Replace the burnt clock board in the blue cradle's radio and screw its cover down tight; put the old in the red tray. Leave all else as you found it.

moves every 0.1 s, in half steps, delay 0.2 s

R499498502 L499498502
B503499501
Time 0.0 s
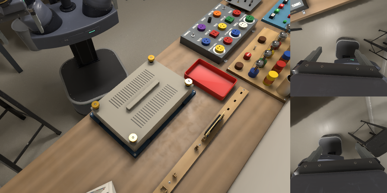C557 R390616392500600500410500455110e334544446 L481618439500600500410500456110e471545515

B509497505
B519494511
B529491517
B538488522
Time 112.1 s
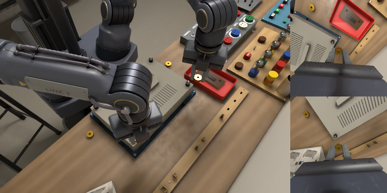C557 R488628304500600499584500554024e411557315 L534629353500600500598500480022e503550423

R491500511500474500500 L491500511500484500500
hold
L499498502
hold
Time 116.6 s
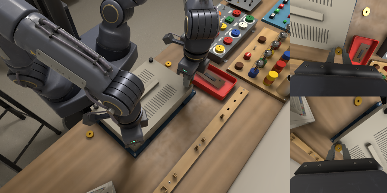C557 R485639306500600500484500599022e423547339 L531639356500600500565500576022e530569433

hold
R499500502
R497498501500492500500 L497498501500492500500e504506500
R497498501500450500500 L497498501500450500500
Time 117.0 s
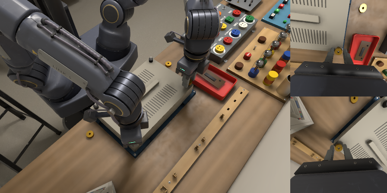C557 R486639306500600500485500599029e423547339 L531639356500600500567500575029e530569433

R499498502500406500500 L499498502500406500500
R497498501500386500500 L498496499498386499500
R497498501500382500500 L497498501500382500500
R499498502501380498500 L497498501500380500500
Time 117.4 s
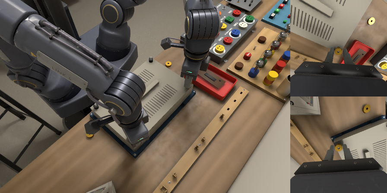C557 R485639306500600500442500581029e422547337 L531639356500600500525500597029e529567433

R499498502501380498500 L500498500500380500500e481482493
R497498501500382500500 L499498502500380500500
R497500501500382500500 L499498502500382500500
R499500502500380500500 L497498501500382500500
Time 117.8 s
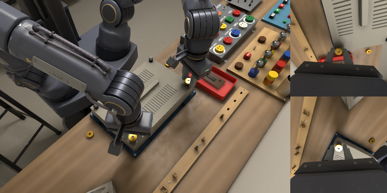C557 R485639306500600500400500505029e419548332 L531639356500600500440500580029e523562432

R499498502500380500500 L497500501500380500500
R500498500500380500500 L499498502500378500500e484490492
R498500499500382500500 L499498502500382500500
R499500502500380500500 L499498502500380500500
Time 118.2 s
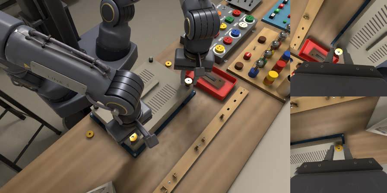C557 R485639306500600500433500425029e417550328 L531639356500600500400500503029e518558430

R498498503500378500500 L497498501500380500500
R497498501500380500500 L497500501500382500500
R497500501500382500500 L499500502500380500500
R499500502500380500500 L499498502500380500500
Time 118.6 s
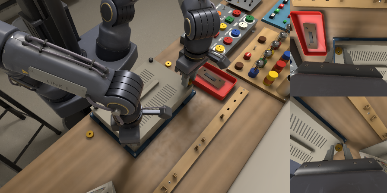C557 R485639306500600500517500401029e415552324 L531639356500600500435500424029e514555428

R499500502500378500500e492514471 L499498502500380500500e486492492
R500498500500382500500 L499498502500380500500
R500498500500380500500 L499500502500378500500
R499498502500380500500 L497498501500380500500
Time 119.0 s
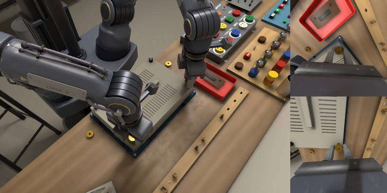C557 R485639306500600500592500461029e412555318 L531639356500600500530500405029e509552426

R496500502500380500500 L499498502500380500500
R497500501500382500500 L500498500500382500500
R499498502501390498490 L500500500500390500490
R499498502501430498500 L499500502500430500500
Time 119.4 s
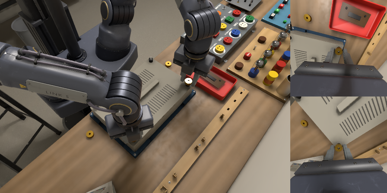C557 R485639306500600500588501548029e411558313 L531639356500600500593500464029e504550423

R499498502500474500500
hold
hold
hold
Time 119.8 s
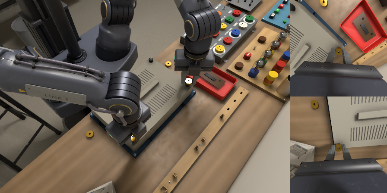C557 R485639306500600500568500573023e410559312 L531639356499600500600501494023e503549422

R499498502500500500494
L499498502501500498494
hold
hold
R499498502500550500500 L499498502498550499500e516506508
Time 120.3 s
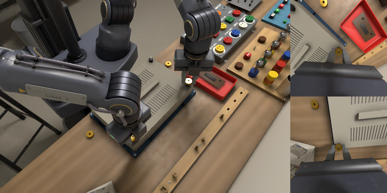C557 R485639306500600500568500573023e410559312 L531639356500600500600500494023e503549422

R499498502500600500500 L499498502498600499500
R499498502498620499500 L499498502499618502500
R499498502500618500500 L499498502500618500500
R499498502500618500500 L499498502500618500500
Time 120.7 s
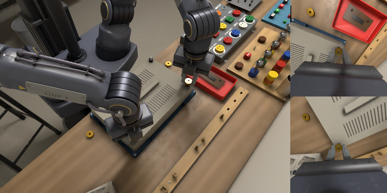C557 R485639306500600500594500533022e411557314 L531639356500600500586500449023e505550424

R499498502500620500500 L499498502500620500500
R499498502499620502500 L499498502500620500500
R499498502499620502500 L499498502500618500500
R499498502500620500500 L499500502500618500500e525516509
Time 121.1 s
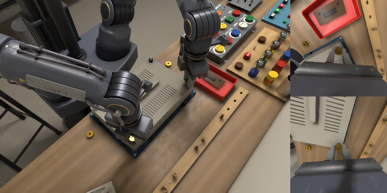C557 R485639306500600500579500438022e413554320 L531639356500600500503500400022e510553426

R499498502500620500500 L498500503500622500500
R500498500500620500500 L498498503500622500500
R500498500500620500500 L498498503500620500500
R499498502500620500500 L498498503500618500500
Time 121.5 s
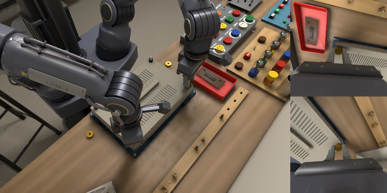C557 R485639306500600500501500400022e414552324 L531639356500600500424500436022e515555428

R499498502500618500500 L498498503500618500500
R497498501500618500500 L499498502500620500500e526518507
R497498501500620500500 L499498502500620500500
R497498501500618500500 L499498502500618500500
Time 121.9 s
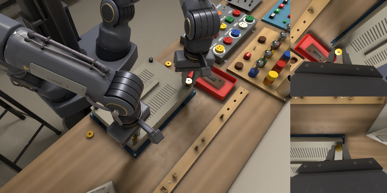C557 R485639306500600500430500429022e416550327 L531639356500600500400500509022e518557430

R497498501500620500500 L499498502500618500500
R497498501499620502500 L499498502500618500500
R497498501499618502500 L499498502498620499500e526526507
R497498501500620500500 L499498502498622499500
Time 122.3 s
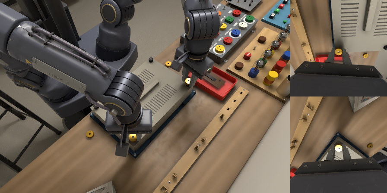C557 R485639306500600500401500510022e418548332 L531639356500600500443500582022e523561431

R497498501500622500500 L499498502500622500500
R497498501500622500500 L499498502500620500500
R497498501500610500510e514498516 L499498502498610499510
R497498501500568500507 L499498502498568499507
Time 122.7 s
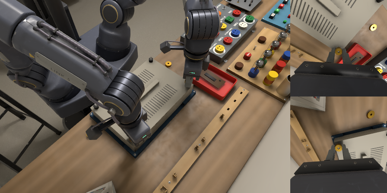C557 R485639306501600500457500590022e421547338 L531639356500600500541500591022e529567433

R497498501499524502500 L499498502500524500500
hold
hold
L498500499
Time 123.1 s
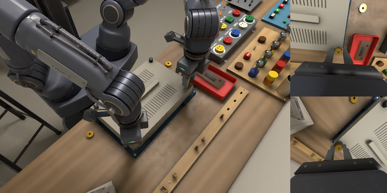C557 R485639306500600500486500599029e422547339 L531639356500600500567500574029e530569434

R499500502500492500500 L498500499500492500500
R499500502500450500500 L497500501500450500500e497494498
R499500502500404500500 L497498501500404500500
R497498501501384498500 L497498501500384500500
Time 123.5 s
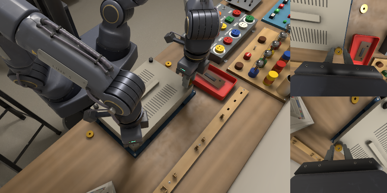C557 R485639306500600500479500598029e422547339 L531640356500600500561500579029e530569433

R497498501501382498500 L497498501500382500500
R497498501500380500500 L499498502500380500500
R499498502500380500500 L499498502500380500500e481484493
R500498500500380500500 L499498502500380500500
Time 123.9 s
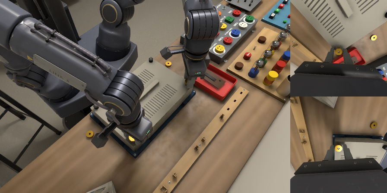C557 R485639306500600500413500549029e420548334 L531640356500600500481500598029e526564432

R500498500500380500500 L499498502500380500500
R499498502500378500500 L497498501500378500500
R499500502500380500500 L497498501500380500500
R497500501500382500500 L499498502500382500500
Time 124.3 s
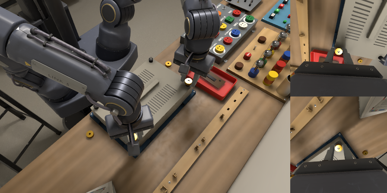C557 R486639306500600500408500461029e417549330 L531639356500600500411500546029e521560431

R497500501500382500500 L499500502500382500500e485490490
R499498502500382500500 L499498502500382500500
R499498502500380500500 L499498502500380500500
R499498502500380500500 L497498501500380500500
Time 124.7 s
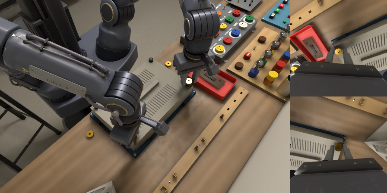C557 R485639306500600500472500404029e415551326 L531640356500600500409500460029e516556429

R497500501500382500500 L497500501500382500500
R499500502500380500500 L499498502500380500500
R499498502500378500500 L499498502500378500500
R499498502500380500500 L500498500500380500500e486494492
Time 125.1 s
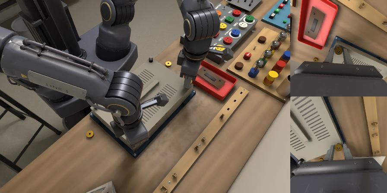C557 R485639306500600500558500418029e414553321 L531640356500600500474500403029e512554427

R499498502500382500500 L500498500500382500500
R499498502501382498500 L499500502500382500500
R497500501501382498500 L497498501500382500500
R497500501500378500500 L497498501500380500500
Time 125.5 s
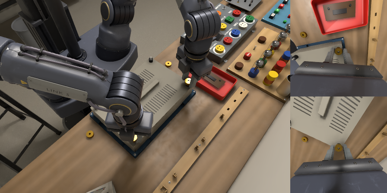C557 R485639306500600500600500505029e412556316 L531640356500600500568500427029e507551424

R499498502498388499490 L499498502498388499490
R499498502498430499500 L501498503498430499500
R499500502500476500500 L499498502500476500500
L499500502
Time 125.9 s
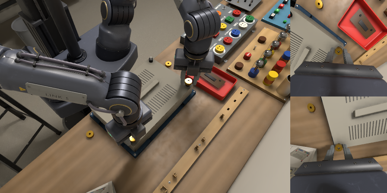C557 R485639306500600500572500570029e410558313 L531639356500600499599500490029e503550423

hold
L499500502500500500500
R500498500500500500494
L499500502500500500494
hold
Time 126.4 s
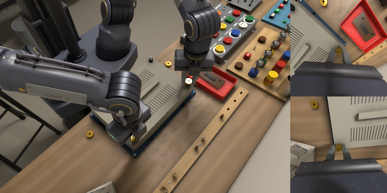C557 R485639306500600500568500573023e410558312 L531639356500600500600500494023e503550422

hold
R500500500498552499500 L499500502500550500500
R500500500498602499500 L499500502500600500500e522510509
R499498502500620500500 L499500502500618500500
R499498502500616500500 L499500502500618500500
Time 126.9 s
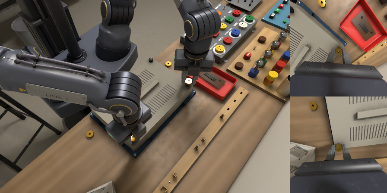C557 R485639306500600500585500553023e411557314 L531639356500600500595500469023e505550423

R499498502500618500500 L499500502500620500500
R499498502500620500500 L499500502500618500500
R499498502500618500500 L499500502500618500500
R499498502500618500500e509494513 L499500502500618500500e524512510
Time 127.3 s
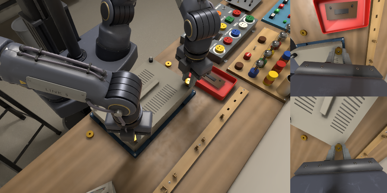C557 R485639306500600500594500467022e412554319 L531639356500600500535500406023e509552426

R499500502500618500500 L499500502500618500500
R499500502500620500500 L499500502500620500500
R499498502500620500500 L499500502500622500500
R499498502500622500500 L499500502500622500500
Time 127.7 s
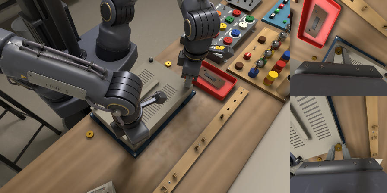C557 R485639306500600500545500410022e413553321 L531639356500600500460500408023e512554427

R499498502500620500500 L499500502500620500500e525516509
R499498502500620500500 L499500502500620500500
R499498502500618500500 L499500502500618500500
R499498502500622500500 L499500502500622500500
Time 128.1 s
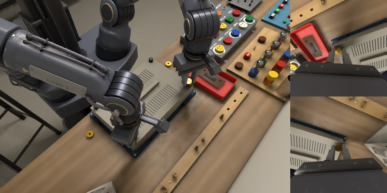C557 R485639306500600500457500410022e415551326 L531639356500600500403500476023e517557429

R499498502500620500500 L499500502500620500500
R499498502500618500500 L499500502500618500500e526522507
R499498502500622500500 L499500502500622500500
R499498502500618500500 L499500502500618500500
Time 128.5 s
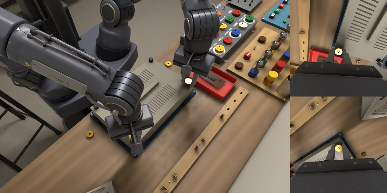C557 R485640306500600500403500476022e418549330 L531639356500600500419500559023e521560431

R497498501500618500500 L499500502500618500500
R497498501500622500500 L499500502500622500500e527528505
R499498502500618500500 L499500502500618500500
R499498502500610500510 L499500502500610500510
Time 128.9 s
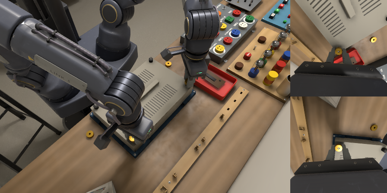C557 R485640306500600500429500570022e421548336 L531640356500600500509500600023e528566433

R499498502500570500507 L499500502500570500506
hold
R497498501500504500500
hold
